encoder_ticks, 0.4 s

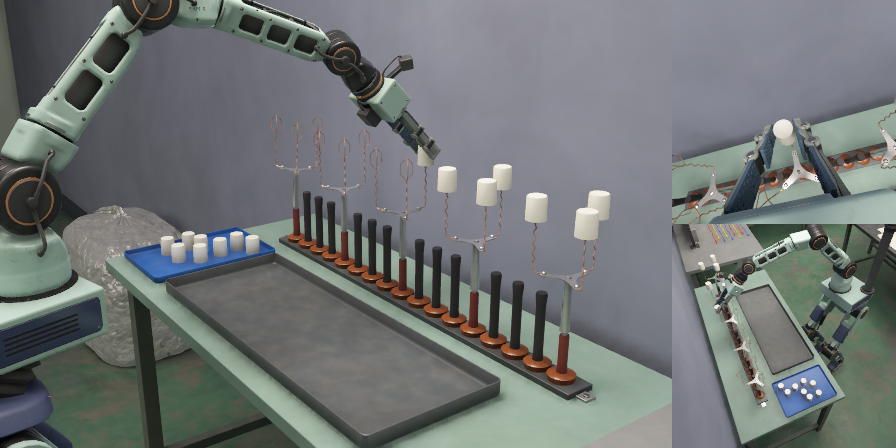R joints 4 38 -20 76 29 25 -21, 775 -212 324, 68 -18 -71, -26 -97 0, 33. Torso joints 302. Base. Camera -505 -1156 696, 70 64 -32, 67 -74 -2
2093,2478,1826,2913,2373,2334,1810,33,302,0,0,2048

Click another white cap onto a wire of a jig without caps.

2091,2476,1820,2905,2369,2346,1815,0,302,0,0,2048
